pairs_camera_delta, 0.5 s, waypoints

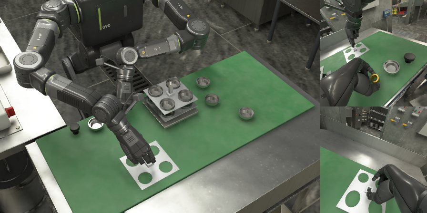R -39 162 1251, 29 52 80, 54 60 -58, 20, tips 15 22 125, 16 72 125, 6 43 75, -10 40 66, -21 39 60. L -173 27 1419, -36 72 59, -30 -69 66, 12, tips 15 -28 124, 16 -67 125, 6 -43 70, -10 -40 61, -21 -39 55. Base. Camera 1079, 1 -70 -72

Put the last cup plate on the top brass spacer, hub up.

R: position x=+0 y=+0 z=+0 grip=+1 thumb thumb_x=+0 thumb_y=+0 thumb_z=+0 index index_x=+0 index_y=+0 index_z=+0 middle middle_x=+0 middle_y=+0 middle_z=+0 ring ring_x=+1 ring_y=+0 ring_z=+0 little little_x=+0 little_y=+0 little_z=+0 | L: position x=+76 y=-67 z=-41 rotation rx=+0.1 ry=-8.2 rz=-8.4 grip=-12 thumb thumb_x=+1 thumb_y=-8 thumb_z=-2 index index_x=+1 index_y=+8 index_z=-2 middle middle_x=+0 middle_y=+0 middle_z=-4 ring ring_x=+0 ring_y=-1 ring_z=-4 little little_x=-1 little_y=-1 little_z=-3 | base forward=+0 left=+0 turn_left=+0.0
